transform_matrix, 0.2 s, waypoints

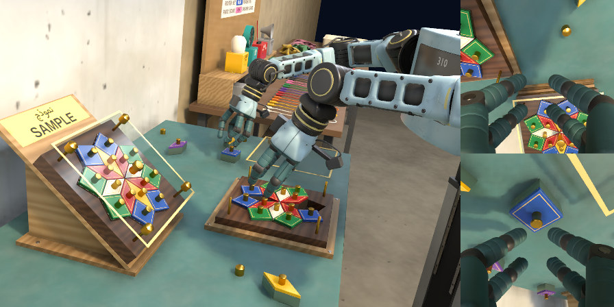R 516 -331 72, 38 18 -91, -43 90 0, 21, tips 18 -18 131, 19 19 131, -19 18 132, -19 -19 131. L 496 191 174, 37 -21 -91, 50 87 0, 22, tips 18 19 132, 19 -19 131, -19 -18 131, -19 18 131. Base. Camera 659 967 522, -11 -93 -36, -99 8 10
right matrix: -0.820 -0.428 0.381 0.516 -0.389 0.904 0.177 -0.331 -0.420 -0.003 -0.907 0.072; gripper: 0.021; thumb: 0.018 -0.018 0.131; index: 0.019 0.019 0.131; middle: -0.019 0.018 0.132; ring: -0.019 -0.019 0.131
left matrix: -0.785 0.500 0.366 0.496 0.453 0.866 -0.212 0.191 -0.423 -0.001 -0.906 0.174; gripper: 0.022; thumb: 0.018 0.019 0.132; index: 0.019 -0.019 0.131; middle: -0.019 -0.018 0.131; ring: -0.019 0.018 0.131
base: 0.000 0.000 0.000

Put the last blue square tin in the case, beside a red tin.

right matrix: -0.820 -0.428 0.381 0.516 -0.389 0.904 0.177 -0.331 -0.420 -0.003 -0.907 0.062; gripper: 0.020; ring: -0.019 -0.018 0.131
left matrix: -0.785 0.501 0.365 0.496 0.453 0.866 -0.212 0.191 -0.423 -0.001 -0.906 0.174; thumb: 0.019 0.019 0.132; index: 0.019 -0.019 0.132
